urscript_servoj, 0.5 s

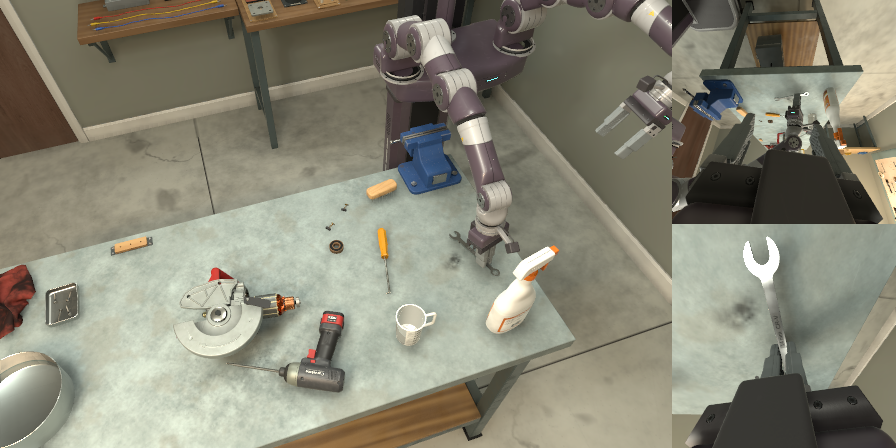R joints 1 63 29 32 3 48 162, 635 -187 934, 13 4 -99, -27 96 0, 10. L joints 6 41 22 39 -145 -86 -115, 588 114 1210, -3 -58 -81, 97 -20 11, 80. Torso joints 828. Base. Camera 1207 -751 2007, -60 17 -78, 32 95 -3
servoj([0.0118, 1.1047, 0.5062, 0.5556, 0.0510, 0.8443, 2.8205]) # right
rq_move(228) # right
servoj([0.1033, 0.7111, 0.3851, 0.6739, -2.5225, -1.4956, -1.9996]) # left
rq_move(39) # left
set_torso([0.828])
set_base([0.000, 0.000, 0.0000])

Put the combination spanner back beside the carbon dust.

servoj([0.0133, 1.1487, 0.4399, 0.6004, 0.0520, 0.8232, 2.8176]) # right
rq_move(254) # right
servoj([0.1032, 0.7106, 0.3921, 0.6661, -2.5225, -1.4980, -1.9986]) # left
set_base([0.000, 0.000, 0.0001])
